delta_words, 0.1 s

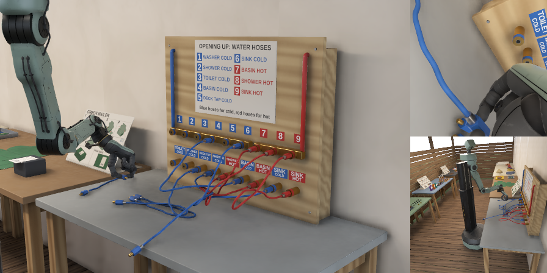R -336 602 2073, 17 87 -47, 85 11 51, 5, tips 23 38 128, 25 70 130, 8 54 75, -14 52 67. Base. Camera 683, 0 20 98, 100 1 0

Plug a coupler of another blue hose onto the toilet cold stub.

R right 28 up 11 away 2 tipnear 1 ccw 16 tipleft 1 close 5t503524487i504477486m500500500r500500500 B500500500
